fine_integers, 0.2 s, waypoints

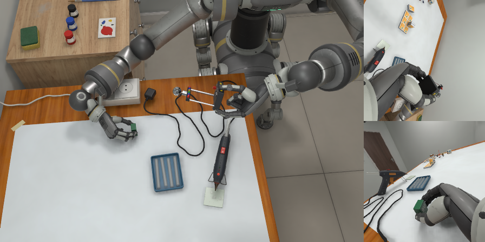R 597 -512 33, -8 86 -51, 100 9 -1, 21, tips 13 22 104, 19 55 105, 6 55 105, -8 33 52, -17 33 47. L 746 -253 394, -24 -95 21, -50 30 81, 38, tips 14 -14 104, 20 -65 105, 4 -65 105, -9 -36 47, -18 -35 43. Camera 1249 -363 1116, -53 2 -85, 7 100 -3
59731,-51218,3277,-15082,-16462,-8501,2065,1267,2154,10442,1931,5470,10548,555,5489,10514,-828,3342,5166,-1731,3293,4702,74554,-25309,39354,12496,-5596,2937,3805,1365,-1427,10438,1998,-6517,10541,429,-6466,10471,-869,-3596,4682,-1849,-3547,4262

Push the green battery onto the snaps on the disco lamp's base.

59770,-51089,6298,-15081,-16462,-8502,609,1563,4885,9379,1741,3889,9956,490,4097,9919,-826,3339,4945,-1741,3296,4428,75155,-26224,38417,12238,-6059,4280,2352,1465,-4427,9538,1861,-4950,10232,435,-4943,10006,-895,-3528,4742,-1798,-3503,4266
